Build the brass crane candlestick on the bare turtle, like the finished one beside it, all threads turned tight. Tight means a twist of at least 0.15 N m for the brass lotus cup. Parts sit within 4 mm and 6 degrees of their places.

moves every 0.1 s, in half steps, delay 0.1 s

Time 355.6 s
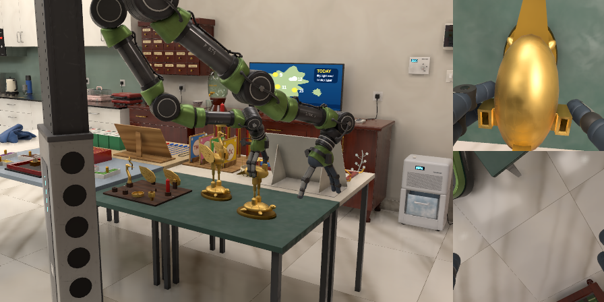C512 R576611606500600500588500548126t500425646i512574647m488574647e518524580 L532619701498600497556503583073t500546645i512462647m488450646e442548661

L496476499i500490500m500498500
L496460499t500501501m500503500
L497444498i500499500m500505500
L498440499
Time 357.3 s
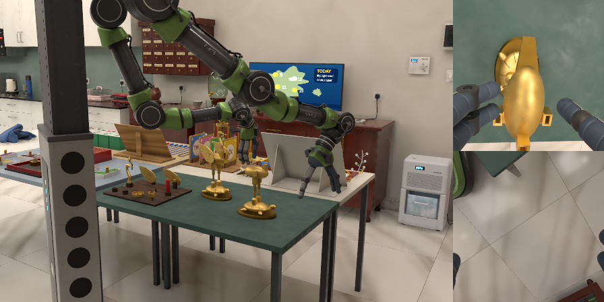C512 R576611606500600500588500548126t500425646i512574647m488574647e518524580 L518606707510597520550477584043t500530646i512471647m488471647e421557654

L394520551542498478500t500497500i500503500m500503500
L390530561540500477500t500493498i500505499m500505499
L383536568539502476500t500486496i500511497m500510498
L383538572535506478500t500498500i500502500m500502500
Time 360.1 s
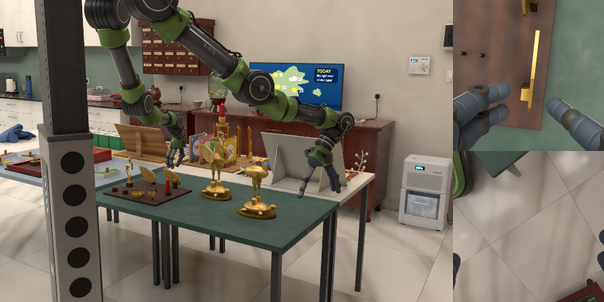C512 R576611607500600500588500548126t500425646i512574647m488574647e518524580 L435634785479598501552510585034t500526646i512475646m488475647e412547692

hold
hold
L499498497
hold
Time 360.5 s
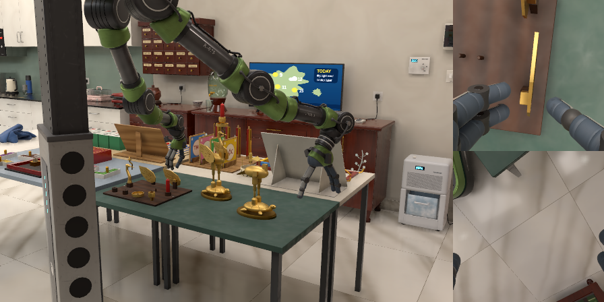C512 R576611606500600500588500548126t500425646i512574647m488574647e518524580 L435635785479598502552510585034t500526646i512475646m488475647e413547692

Lt500498500i500501500m500502500
L499506497t500495500i500505500m500505500
L499520497t500495500m500505500
L498534499498500499500t500495500i500505500m500505500
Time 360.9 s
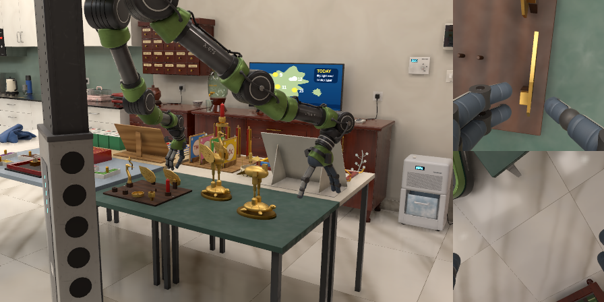C512 R576610606500600500588500548126t500425646i512574647m488574647e518524580 L435636785479598502552510585027t500522646i512478646m488479647e413546693

L498542499t500495500i500505500m500505500
L498540499t500495500i500505500m500505500
L498536496t500495500i500505500m500505500
L499524497t500495500i500505500m500506500
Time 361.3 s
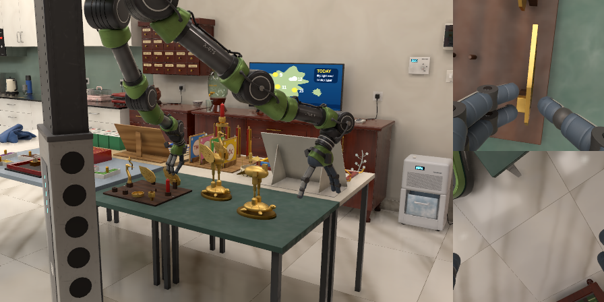C512 R576611607500600500588500548126t500425646i512574647m488574647e518524580 L435643785479598501552511585015t500516646i512484647m488484647e415542698

Lt500495500i500505500m500506500
Lt500495500i500505500m500506500
Lt500495500i500505500m500506500
Lt500495500i500505500m500506500
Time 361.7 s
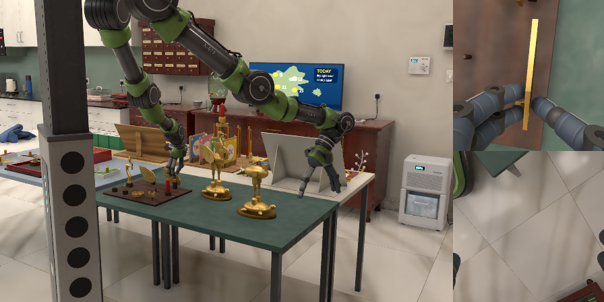C512 R576610606500600500588500548126t500425646i512574647m488574647e518524580 L435645785479598501552511585003t500510646i512490647m488491647e415541701

Lt500495500i500505500m500501499
Lt500495497i500504498m500506497
Lt500488493i500510495m500512494
Lt500481489i500515492m500518492
Lt500480489i500515493m500518492
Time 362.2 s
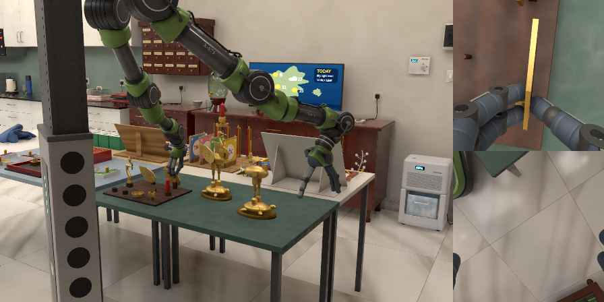C512 R576611607500600500588500548126t500425646i512574647m488574647e518524580 L435645785479598501552511585000t500508645i512492646m488492647e415541701

Li500515493m500517492
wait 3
L498494496
L499492494
hold
hold
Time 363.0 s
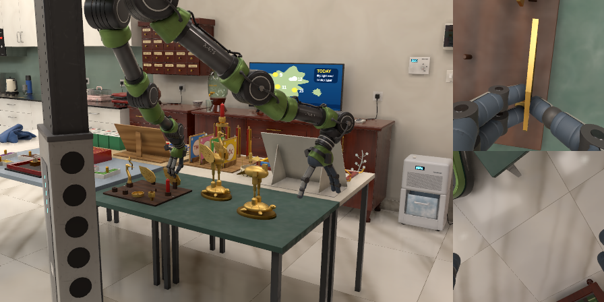C512 R576611607500600500588500548126t500425646i512574647m488574647e518524580 L435645785479598501552511585000t500507645i512492646m488492647e415542699

hold
L499480497
L499460497501500498500
L503436499505500496500
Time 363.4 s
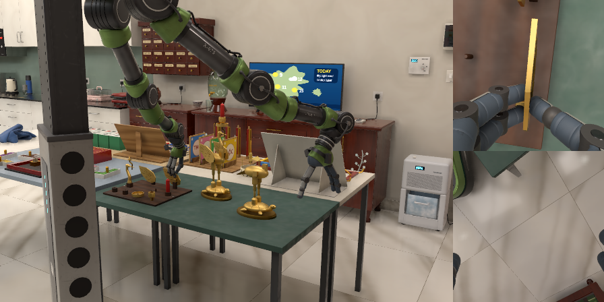C512 R576611607500600500588500548126t500425646i512574647m488574647e518524580 L435644785479598501552511585000t500507645i512492646m488492647e414543697

L506422502508502491500
L515418506519506484500
L524420511526508477500
L531426512531510473500
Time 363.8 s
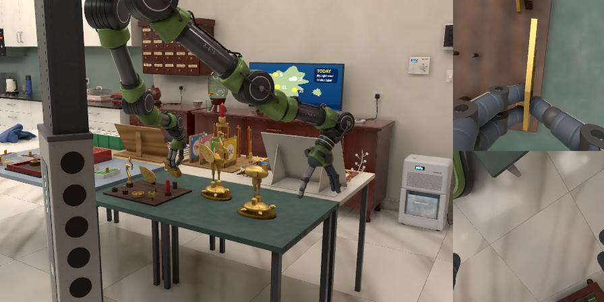C512 R576611606500600500588500548126t500425646i512574647m488574647e518524580 L438630786487599509555499584000t500507645i512492646m488492647e410550687

L534428511533510469500
L535432512535510471500
L538434512535508471500
L540436513536506472500
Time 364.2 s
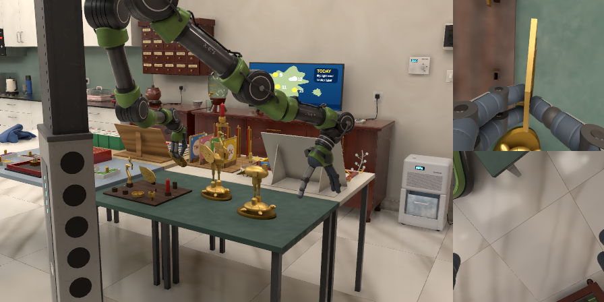C512 R576610606500600500588500548126t500425646i512574647m488574647e518524580 L444619789505596528557474578000t500507645i512492646m488492647e407554678

L543436512538504470500
L547434513539502471500
L551430511539500471500
L554424510538496473500
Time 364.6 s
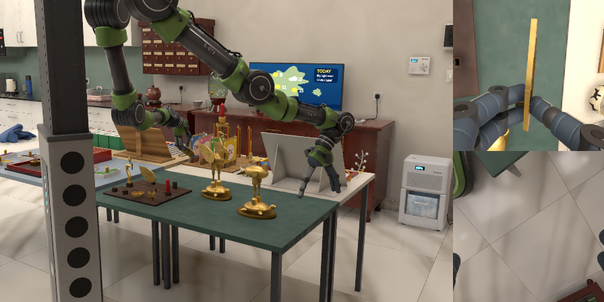C512 R576611606500600500588500548126t500425646i512574647m488574647e518524580 L452610791519587545553452570000t500507645i512492646m488492647e406556671

L555422511537492474500
L554424510533490477500
L550430508528488480500
L548430504524488483500
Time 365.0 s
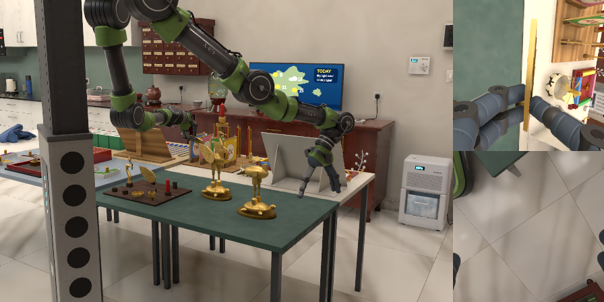C512 R576611606500600500588500548126t500425646i512574647m488574647e518524580 L462596794529571564540430559000t500507645i512492646m488492647e407557668

L558420504522484481500
L568404503521478483500
L579394501516474484500
L581396495508472488500
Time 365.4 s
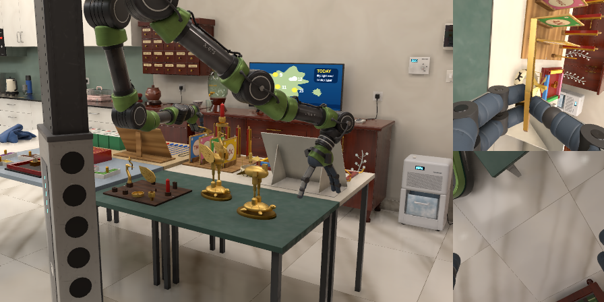C512 R576610606500600500588500548126t500425646i512574647m488574647e518524580 L472581796528559575526420554000t500507645i512492646m488492647e410557668

L587400487498472492500
L592404479491474496500
L601412465480478501500t500482490i500516492
L607426447468482507500
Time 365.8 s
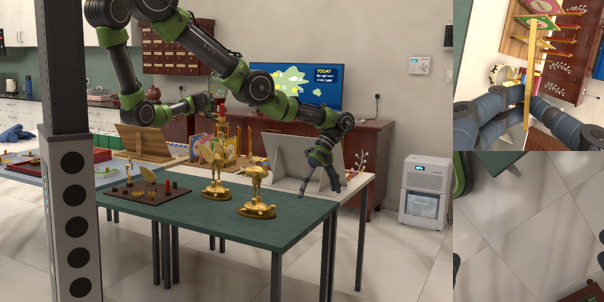C512 R576611606500600500588500548126t500425646i512574647m488574647e518524580 L488566793518561577515421560000t500507645i512492646m488492647e420554673

L608448428462490513500
L604470412460496516500
L598492400459502518500
L588508393459504521500
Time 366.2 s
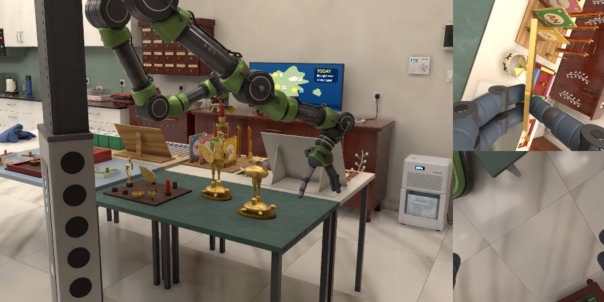C512 R576611606500600500588500548126t500425646i512574647m488574647e518524580 L503560782510576564517435574000t500507645i512492646m488492647e432548676

L580520387462508520500
L574530386464510521500
L566540386465512519500
L562544385465514519500
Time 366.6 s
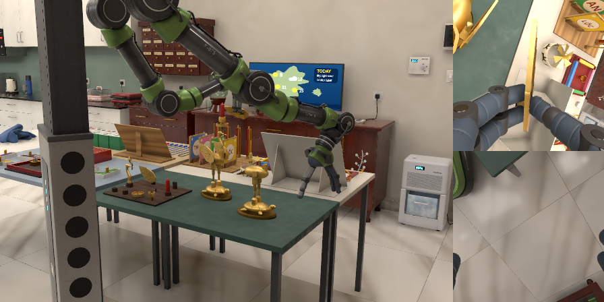C512 R576611606500600500588500548126t500425646i512574647m488574647e518524580 L516564763503589546527455585000t500507645i512492646m488492647e441545675

L556552383468514519500
L553554384468514519500
L550558384469514520500
L548560385469514520500
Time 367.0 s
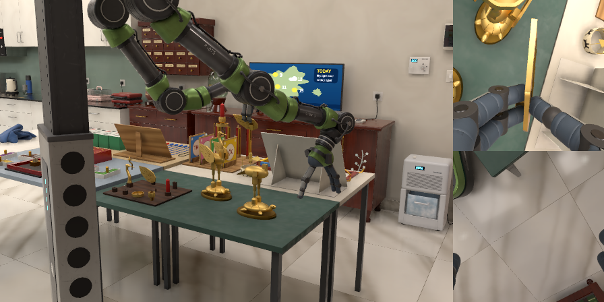C512 R576611606500600500588500548126t500425646i512574647m488574647e518524580 L527575741494596527539477589000t500507645i512492646m488492647e447542671

L547566386470516518500
L543572389471514517500
L539578393474514516500
L535580400474512516500
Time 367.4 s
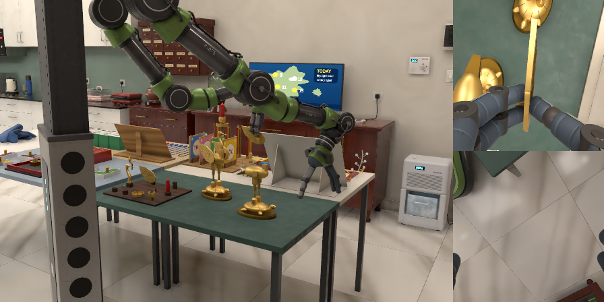C512 R576611606500600500588500548126t500425646i512574647m488574647e518524580 L533585724486598514547494588000t500507645i512492646m488492647e453539668

L525578418479510512500
L515566443484508509500
L507548466
L501526484
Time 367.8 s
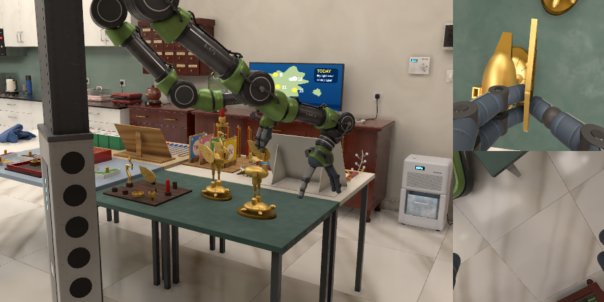C512 R576611606500600500588500548126t500425646i512574647m488574647e518524580 L537598711478598504552508585000t500507645i512492646m488492647e458536666

hold
hold
hold
hold
